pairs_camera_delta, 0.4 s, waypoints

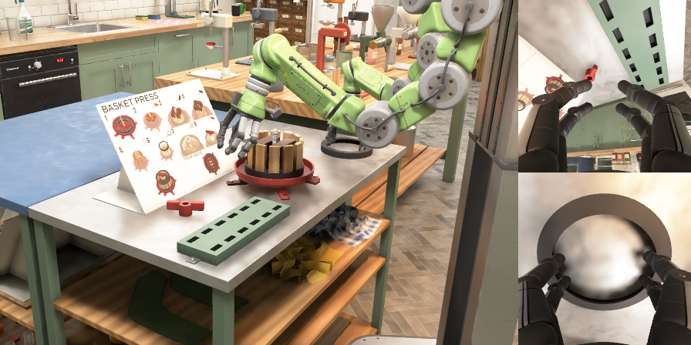R 303 -98 1986, -6 95 30, 85 21 -49, 105, tips 18 -61 147, 18 60 148, -18 59 148, -18 -60 148. L -69 -59 1419, -40 91 15, 43 32 -84, 34, tips 19 25 146, 18 -25 146, -18 -25 147, -18 25 147. Base. Camera 630, 2 -93 -36

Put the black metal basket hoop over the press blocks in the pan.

R: position x=-28 y=-45 z=-15 rotation rx=-1.1 ry=+3.1 rz=+1.3 grip=+18 thumb thumb_x=+0 thumb_y=-8 thumb_z=-2 index index_x=+0 index_y=+10 index_z=-3 middle middle_x=+0 middle_y=+12 middle_z=-3 ring ring_x=+0 ring_y=-12 ring_z=-3 | L: position x=+0 y=+0 z=+0 grip=-1 thumb thumb_x=+0 thumb_y=+0 thumb_z=+0 index index_x=+0 index_y=+0 index_z=+0 middle middle_x=+0 middle_y=+0 middle_z=+0 ring ring_x=+0 ring_y=+0 ring_z=+0 | base forward=+0 left=+0 turn_left=+0.0
